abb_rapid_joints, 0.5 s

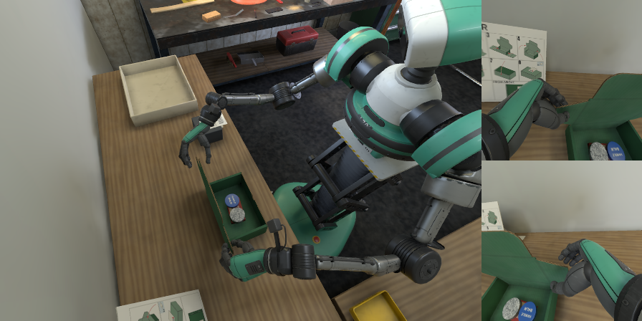R joints 36 24 -13 88 51 -64 35, 626 -155 181, 8 69 -72, 99 -14 -2, 48, tips 15 13 125, 21 77 125, 4 77 126, -12 77 122, -27 79 109. L joints 38 33 -23 91 54 -57 47, 625 152 182, 12 -69 -71, -98 -20 2, 8, tips 15 -34 124, 21 -57 126, 4 -57 125, -12 -59 122, -27 -61 109. Torso joints 292. Base. Camera 681 317 867, -24 -51 -83, -92 38 3
T_ROB_R: MoveAbsJ [36.5,24.3,-12.8,88.2,51.0,-64.3,35.4], vmax, fine, tool0;
T_ROB_R: g_MoveTo 48.3;
T_ROB_R: Set_thumb [15.0,13.4,124.6];
T_ROB_R: Set_index [21.2,76.7,125.4];
T_ROB_R: Set_middle [3.6,76.7,125.5];
T_ROB_R: Set_ring [-12.4,77.2,121.7];
T_ROB_R: Set_little [-27.2,78.8,109.2];
T_ROB_L: MoveAbsJ [38.5,33.3,-23.3,90.9,53.5,-56.8,47.2], vmax, fine, tool0;
T_ROB_L: g_MoveTo 8.5;
T_ROB_L: Set_thumb [14.9,-33.5,124.3];
T_ROB_L: Set_index [21.1,-56.6,125.8];
T_ROB_L: Set_middle [4.5,-57.4,125.4];
T_ROB_L: Set_ring [-12.5,-58.9,121.5];
T_ROB_L: Set_little [-27.3,-60.8,109.4];
Set_torso [292.1];
Set_base [0.0,0.0,0.0];

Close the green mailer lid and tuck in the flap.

T_ROB_R: g_MoveTo 30.8;
T_ROB_R: Set_thumb [15.1,22.2,124.6];
T_ROB_R: Set_index [21.2,67.1,125.4];
T_ROB_R: Set_middle [3.7,65.7,125.6];
T_ROB_R: Set_ring [-12.3,67.6,121.7];
T_ROB_R: Set_little [-27.2,69.1,109.1];
T_ROB_L: MoveAbsJ [38.4,33.3,-23.3,91.0,53.5,-56.8,47.3], vmax, fine, tool0;
T_ROB_L: g_MoveTo 0.5;
T_ROB_L: Set_thumb [15.9,-47.4,120.1];
T_ROB_L: Set_index [20.7,-45.2,122.6];
T_ROB_L: Set_middle [4.4,-50.9,123.8];
T_ROB_L: Set_ring [-12.5,-51.1,121.7];
T_ROB_L: Set_little [-27.3,-50.2,109.4];
Set_base [0.0,0.1,0.0];
